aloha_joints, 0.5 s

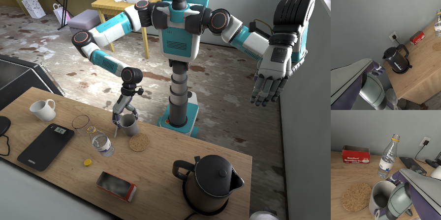R joints 83 39 -94 117 -142 85 -54, 539 -85 886, 16 29 -94, 80 -60 -5, 74, tips 14 6 123, 21 97 121, 4 93 123, -12 92 120, -28 92 103. L joints 37 66 14 124 75 -110 28, 406 384 1130, 0 0 -100, -100 0 0, 93, tips 15 10 122, 21 -103 119, 4 -105 123, -13 -106 119, -28 -101 98. Torso joints 371. Camera 857 255 1501, -57 -25 -78, -36 93 -4
[0.646, 1.159, 0.238, 2.173, 1.304, -1.921, 0.488, 1.00, 0.015, 0.010, 0.122, 0.021, -0.103, 0.119, 0.004, -0.105, 0.123, -0.013, -0.106, 0.119, -0.028, -0.101, 0.098, 1.447, 0.689, -1.646, 2.035, -2.480, 1.485, -0.942, 0.79, 0.014, 0.006, 0.123, 0.021, 0.097, 0.121, 0.004, 0.093, 0.123, -0.012, 0.092, 0.120, -0.028, 0.092, 0.103, 0.371]

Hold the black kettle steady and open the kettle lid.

[0.649, 1.160, 0.234, 2.171, 1.303, -1.920, 0.489, 1.00, 0.015, 0.010, 0.122, 0.021, -0.103, 0.119, 0.004, -0.105, 0.123, -0.013, -0.106, 0.119, -0.028, -0.101, 0.098, 1.440, 0.696, -1.650, 2.038, -2.488, 1.477, -0.940, 0.64, 0.017, 0.039, 0.117, 0.020, 0.087, 0.123, 0.004, 0.077, 0.122, -0.012, 0.092, 0.120, -0.028, 0.092, 0.104, 0.371]
